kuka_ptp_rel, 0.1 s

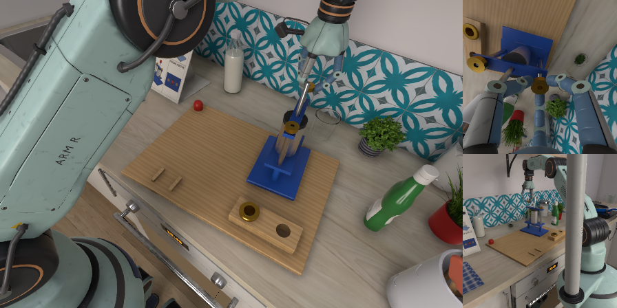R joints 16 36 52 2 86 -12, 588 -161 266, 1 0 -100, 100 -6 1, 25, tips 0 -21 146, 18 10 145, -17 10 145. Torso joints 300. Base. Camera 72 -299 590, 54 36 -77, 60 -80 5

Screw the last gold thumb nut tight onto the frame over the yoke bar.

PTP_REL {A1 0.01, A2 0.06, A3 0.35, A4 0.01, A5 -0.41, A6 -0.03}
GRIP(9.9)
